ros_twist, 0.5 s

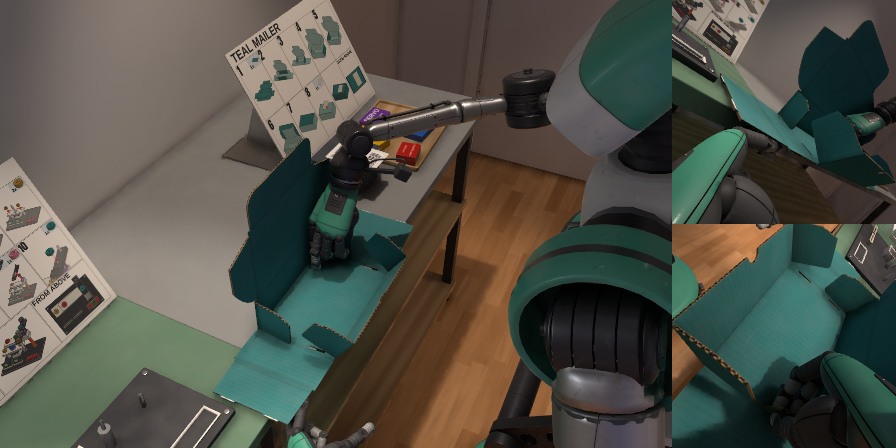R 523 -126 767, 5 -27 -96, 1 96 -27, 0, tips 16 44 124, 22 56 120, 3 59 116, -13 106 121, -27 89 109. L 387 176 714, 0 -99 -10, -99 2 -17, 96, tips 15 12 123, 23 -105 124, 7 -106 125, -9 -40 67, -21 -39 60. Base. Camera 84 734 1635, 36 -68 -64, -89 -46 -1

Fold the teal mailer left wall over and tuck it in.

right_twist: {linear: {x: 0.000, y: 0.000, z: 0.000}, angular: {x: 0.00, y: 0.00, z: 0.00}}
right_gripper: {position: 0.000}
right_thumb: {thumb_x: 0.000, thumb_y: 0.000, thumb_z: 0.000}
right_index: {index_x: 0.000, index_y: 0.000, index_z: 0.000}
right_middle: {middle_x: 0.000, middle_y: 0.000, middle_z: 0.000}
right_ring: {ring_x: 0.000, ring_y: 0.000, ring_z: 0.000}
right_little: {little_x: 0.000, little_y: 0.000, little_z: 0.000}
left_twist: {linear: {x: 0.012, y: -0.002, z: 0.058}, angular: {x: 0.63, y: -0.03, z: 0.03}}
left_gripper: {position: 0.096}
left_thumb: {thumb_x: 0.000, thumb_y: 0.000, thumb_z: 0.000}
left_index: {index_x: 0.000, index_y: 0.000, index_z: 0.000}
left_middle: {middle_x: 0.000, middle_y: 0.000, middle_z: 0.000}
left_ring: {ring_x: 0.000, ring_y: 0.000, ring_z: 0.000}
left_little: {little_x: 0.000, little_y: 0.000, little_z: 0.000}
cmd_vel: {linear: {x: 0.000, y: 0.000}, angular: {z: 0.000}}
